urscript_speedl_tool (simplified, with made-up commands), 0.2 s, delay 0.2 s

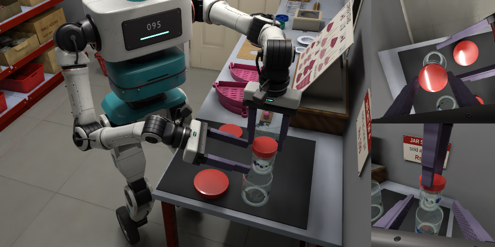R 136 644 663, 94 31 -12, -12 0 -99, 91. L 189 597 664, 0 100 0, -91 0 41, 67. Base. Camera 814, -3 62 78, 100 4 0

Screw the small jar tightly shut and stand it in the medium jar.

right: speedl(in_tool([0.002, 0.003, 0.060, 0.00, 0.00, 0.00]), a=5)
right: rq_move(73)
left: speedl(in_tool([0.000, 0.000, 0.000, 0.00, 0.00, 0.00]), a=5)
left: rq_move(141)
set_base([0.000, 0.000, 0.00])
